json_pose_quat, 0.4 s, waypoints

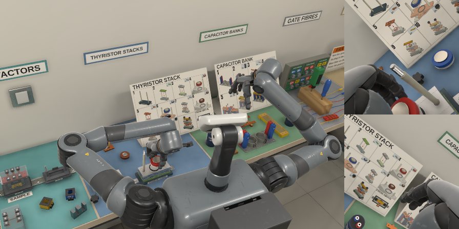R 460 -352 320, 0 0 -100, 100 0 0, 96, tips 17 -13 122, 29 106 124, 6 107 125, -18 107 121. L 436 21 99, -1 7 -100, -99 -11 0, 46, tips 16 -14 124, 26 -77 125, 6 -76 125, -13 -42 57. Base. Camera -465 414 1126, 70 -35 -62, -39 -92 7
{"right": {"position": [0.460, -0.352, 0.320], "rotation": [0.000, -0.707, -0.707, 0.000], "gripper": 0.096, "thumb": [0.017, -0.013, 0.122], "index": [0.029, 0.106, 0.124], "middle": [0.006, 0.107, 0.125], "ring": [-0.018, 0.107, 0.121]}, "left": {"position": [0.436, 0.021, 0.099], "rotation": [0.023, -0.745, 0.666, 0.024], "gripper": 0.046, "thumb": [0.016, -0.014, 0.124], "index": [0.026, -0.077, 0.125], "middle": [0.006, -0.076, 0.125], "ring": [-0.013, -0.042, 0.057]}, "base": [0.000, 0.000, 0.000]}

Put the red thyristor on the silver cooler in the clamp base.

{"left": {"position": [0.444, 0.024, 0.083], "rotation": [0.022, -0.748, 0.663, 0.024], "gripper": 0.032, "thumb": [0.018, -0.035, 0.121], "index": [0.025, -0.065, 0.123], "middle": [0.006, -0.066, 0.122], "ring": [-0.013, -0.041, 0.057]}}
